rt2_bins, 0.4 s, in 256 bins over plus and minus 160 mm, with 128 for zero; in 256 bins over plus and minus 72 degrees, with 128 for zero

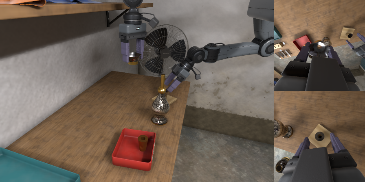R 358 -157 88, 56 18 -80, 30 -95 0, 72. L 498 59 295, 0 0 -100, -54 -84 0, 63. Base. Camera 334 710 488, 20 -87 -45, -97 -23 1

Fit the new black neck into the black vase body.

0 140 132 105 128 128 128 58 128 128 128 128 128 128 110 128 128 128
